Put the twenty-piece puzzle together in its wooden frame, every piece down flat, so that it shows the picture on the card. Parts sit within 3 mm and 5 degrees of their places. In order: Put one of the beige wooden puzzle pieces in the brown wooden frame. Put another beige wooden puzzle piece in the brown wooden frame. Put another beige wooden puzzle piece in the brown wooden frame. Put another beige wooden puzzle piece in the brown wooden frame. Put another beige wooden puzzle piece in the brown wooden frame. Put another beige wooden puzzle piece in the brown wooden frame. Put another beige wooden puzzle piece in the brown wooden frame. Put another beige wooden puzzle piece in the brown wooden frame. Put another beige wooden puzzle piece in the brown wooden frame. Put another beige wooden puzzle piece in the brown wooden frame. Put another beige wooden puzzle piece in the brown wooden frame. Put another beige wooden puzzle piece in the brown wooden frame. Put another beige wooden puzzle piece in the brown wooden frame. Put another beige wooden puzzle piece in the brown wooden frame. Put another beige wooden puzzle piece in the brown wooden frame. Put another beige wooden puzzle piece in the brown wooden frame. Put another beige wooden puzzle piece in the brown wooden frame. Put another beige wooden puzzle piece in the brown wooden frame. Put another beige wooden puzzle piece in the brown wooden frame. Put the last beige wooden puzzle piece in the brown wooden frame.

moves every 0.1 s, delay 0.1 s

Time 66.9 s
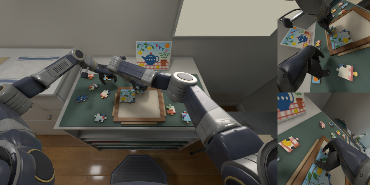C554 R502637356503600500600497506027t514517624i515575625m506544568r490541561l478540555e538581313 L452635367503600501402503482032t515486625i515421625m506456574r490459566l479461560e395576295 E500554

R498503497 L488503476500533501500e509496509
R500501498 L490504479500527501500e508498508
R500500499 L493506483500521501500e507499506
Rt501505500 L495506487500515501500
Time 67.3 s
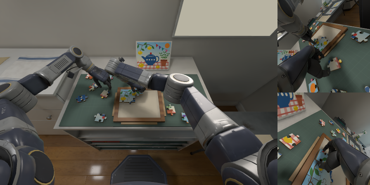C554 R500639355503600500600497504027t514517624i515575625m506544568r490541561l478540555e536581312 L446636357504600500405504532032t515486625i515421625m506456574r490459566l479461560e398576297 E500554

L497505491500509501500
L499505494500505501500
L500503496500503501500
L500501498
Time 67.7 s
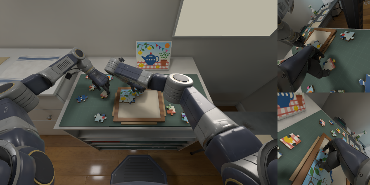C554 R500639355503600500600497504027t515518624i515575625m506544568r490541561l478540555e535581312 L444638353503600499412503547032t515486625i515421625m506456574r490459566l479461560e399576298 E500554

hold
L501500499
hold
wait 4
R503499499 L502499498
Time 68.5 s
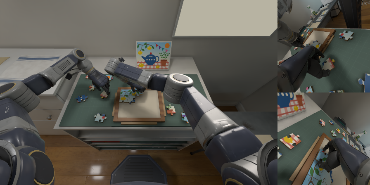C554 R500639355503600500600497504027t515518624i515575625m506544568r490541561l478540555e535581312 L444639353502600499412502548032t515486625i515421625m506456574r490459566l479461560e399576298 E500554

L503499498
hold
hold
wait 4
R502500498500501500500 L500504499500501500500
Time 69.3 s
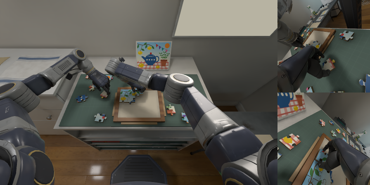C554 R500639355503600500600497504027t515518624i515575625m506544568r490541561l478540555e536581312 L445639353502600499412502548032t515486625i515421625m506456574r490459566l479461560e399577298 E500554

Rt502504500 L500509499
L501510499
R501500499 L501509499
R501501498 L501507499
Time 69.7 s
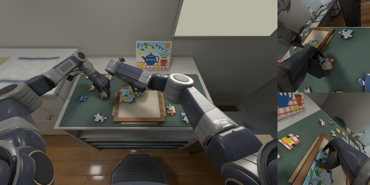C554 R500639355503600500600497504027t516517625i515575625m506544568r490541561l478540555e536581312 L444643353503600499413503549032t515486625i515421625m506456574r490459566l479461560e400578298 E500554

R501501498 L501505499
R501501499t499504499 L501502499
L501500499
hold
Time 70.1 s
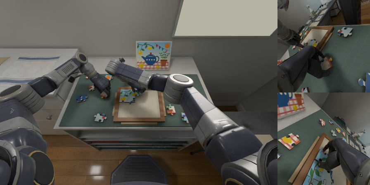C554 R500640355503600500600497504027t516517625i515575625m506544568r490541561l478540555e536582312 L444645353503600499413503549032t515486625i515421625m506456574r490459566l479461560e401580299 E500554

hold
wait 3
Rt500502500i500498500 Lt500495500i500505500
Rt500499500i500499500 L501500499
Rt500498500i500502500 Lt500495500i500505500
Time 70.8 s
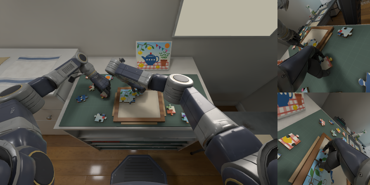C554 R500640355503600500600497504028t516517624i515576625m506544568r490541561l478540555e536582312 L444645353503600499413503549029t515484625i515423626m506456574r490459566l479461560e401580299 E500554

Rt500497500i500503500 Lt500498499
Lt500496499i501505499m500500498r500500498l500500498
Lt500495499i501506499m500500497r500500497
Lm500500497l500500497
